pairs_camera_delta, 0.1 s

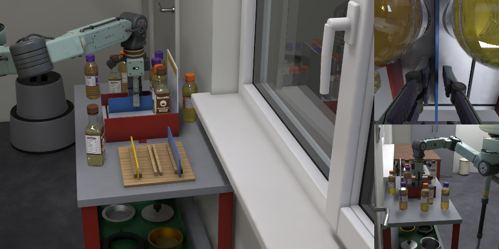R -163 -80 1870, 0 90 43, 18 43 -89, 18. Base. Camera 816, 0 -90 -43

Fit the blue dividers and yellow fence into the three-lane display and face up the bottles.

position x=+0 y=-24 z=-14 rotation rx=+0.0 ry=-0.1 rz=+0.0 | base forward=+0 left=+0 turn_left=+0.0
